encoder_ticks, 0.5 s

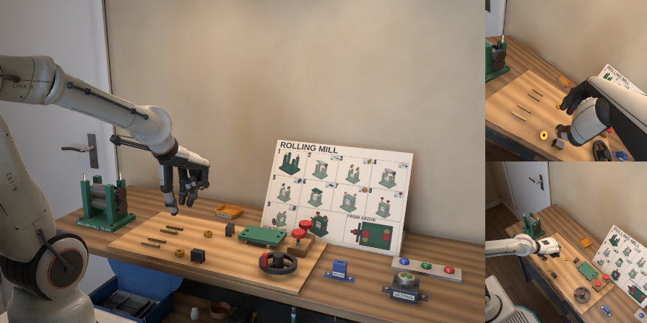R joints 7 -23 138 8 29 -26, 495 -5 162, 7 3 -100, 100 1 7, 36, tips 21 38 177, 34 95 178, 9 95 178, -14 57 94, -30 55 85. Torso joints 501. Base. Camera -454 -642 609, 87 41 -28, 43 -90 0
2128,1788,3620,2134,2374,1756,36,21,38,177,34,95,178,9,95,178,-14,57,94,-30,55,85,501,0,0,2048

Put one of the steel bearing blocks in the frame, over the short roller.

2296,1876,3634,2406,2413,1362,36,22,38,176,34,95,177,9,95,178,-14,57,94,-30,55,85,501,0,0,2048
